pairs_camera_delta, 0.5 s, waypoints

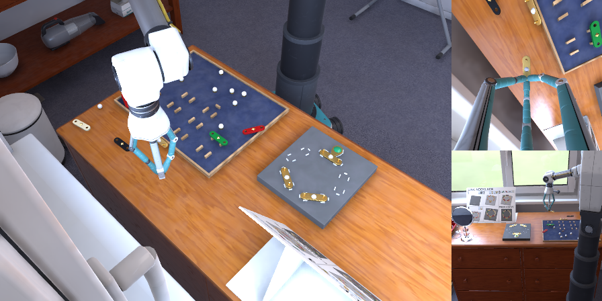R -152 48 956, 3 65 76, 97 16 -18, 0, tips 0 -6 199, 7 4 199, -5 3 199. Base. Camera 837, -3 -63 -78

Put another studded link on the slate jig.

position x=+199 y=+8 z=-22 rotation rx=-3.3 ry=+14.6 rz=+17.0 grip=-1 thumb thumb_x=+0 thumb_y=+6 thumb_z=-2 index index_x=-8 index_y=-5 index_z=-3 middle middle_x=+8 middle_y=-4 middle_z=-4 | base forward=+0 left=+0 turn_left=+0.0
